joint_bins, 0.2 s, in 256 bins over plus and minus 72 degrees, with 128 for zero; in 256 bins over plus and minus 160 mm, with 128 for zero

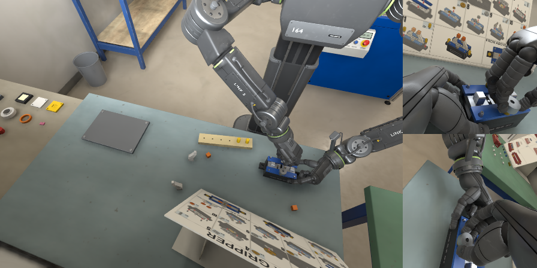R joints 96 25 -126 98 90 -20 0, 489 -3 63, 1 -2 -100, 31 95 -1, 15, tips 13 26 104, 20 53 105, 5 53 105, -9 34 48, -18 34 44. L joints 51 44 -90 97 -16 -10 147, 511 34 30, 0 -85 -53, -100 0 0, 35, tips 13 -8 104, 13 -72 105, 5 -37 53, -8 -36 47, -18 -35 43. Torso joints 781. Base. Camera 855 -163 677, -52 -17 -84, -30 95 -1

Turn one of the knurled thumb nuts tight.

116 134 145 137 80 101 186 1 128 128 128 128 128 128 128 128 128 128 128 128 128 129 127 128 128 128 128 128 128 128 63 128 129 128 128 126 128 128 128 128 128 128 128 128 128 128 128 128 128 128
